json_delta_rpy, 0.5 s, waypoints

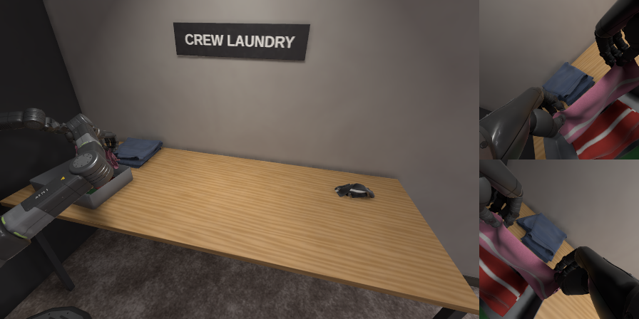R 653 -60 214, 10 2 -99, 97 20 10, 0, tips 18 52 120, 23 61 127, 4 52 124, -12 50 121, -28 52 109. L 645 118 213, 10 -2 -99, -99 11 -11, 0, tips 19 -47 121, 26 -60 126, 4 -56 124, -12 -52 122, -28 -53 109. Base. Camera -75 -972 733, 83 25 -50, 30 -95 2

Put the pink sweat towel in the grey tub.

{"right": {"position": {"x": 0.5, "y": -1.7, "z": -0.6}, "rotation": {"roll": 0.1, "pitch": 0.0, "yaw": 0.0}, "thumb": {"thumb_x": 1.6, "thumb_y": 20.0, "thumb_z": -11.7}, "index": {"index_x": -2.6, "index_y": -24.3, "index_z": -10.4}, "middle": {"middle_x": 0.9, "middle_y": -5.8, "middle_z": -3.1}, "ring": {"ring_x": 0.0, "ring_y": -0.1, "ring_z": 0.0}, "little": {"little_x": 0.1, "little_y": 0.0, "little_z": 0.0}}, "left": {"position": {"x": 0.5, "y": -1.5, "z": -0.2}, "rotation": {"roll": 0.1, "pitch": 0.0, "yaw": 0.0}, "thumb": {"thumb_x": 0.3, "thumb_y": -21.6, "thumb_z": -12.4}, "index": {"index_x": -5.8, "index_y": 21.7, "index_z": -9.3}, "middle": {"middle_x": 0.5, "middle_y": 8.0, "middle_z": -4.0}, "ring": {"ring_x": 0.0, "ring_y": 0.1, "ring_z": 0.0}, "little": {"little_x": 0.1, "little_y": 0.0, "little_z": 0.0}}, "base": {"forward": -2.4, "left": 20.2, "turn_left": -0.1}}
